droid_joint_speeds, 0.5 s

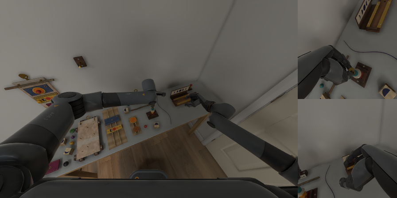R joints -7 65 -23 116 34 -18 80, 549 -261 199, 26 68 -68, 95 -29 7, 21, tips 16 20 123, 26 72 125, 6 44 75, -13 40 66. L joints 64 31 -80 90 51 -67 69, 569 -27 141, -29 3 -96, -94 17 29, 0, tips 18 -39 123, 25 -59 124, 6 -51 122, -13 -40 60. Torso joints 758. Base. Head 0 50. Camera 128 0 729, 64 0 -77, 0 -100 0

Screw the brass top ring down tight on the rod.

[0.00, 0.00, 0.00, 0.00, 0.00, 0.00, 0.00, 0.78, 0.000, 0.000, 0.000, 0.000, 0.000, 0.000, 0.000, 0.000, 0.000, 0.000, 0.000, 0.000, 0.00, 0.00, 0.00, 0.01, 0.00, -0.01, 0.01, 1.00, 0.000, 0.000, 0.000, 0.000, 0.000, 0.000, 0.000, 0.002, 0.001, 0.000, -0.004, -0.006, 0.000, 0.000, 0.000, 0.000, 0.00, 0.00]
